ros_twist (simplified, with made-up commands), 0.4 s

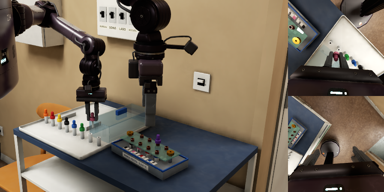R 503 -199 356, 0 0 -100, 0 -100 0, 110. L 321 347 119, 1 0 -100, -99 12 -1, 20. Base. Camera 452 -897 620, 6 95 -31, 100 -5 2

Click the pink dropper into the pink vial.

right_twist: {linear: {x: 0.003, y: 0.000, z: -0.001}, angular: {x: 0.00, y: 0.00, z: 0.00}}
right_gripper: {position: 0.110}
left_twist: {linear: {x: 0.168, y: -0.112, z: 0.059}, angular: {x: 0.00, y: 0.01, z: 0.69}}
left_gripper: {position: 0.000}
cmd_vel: {linear: {x: 0.000, y: 0.000}, angular: {z: 0.000}}
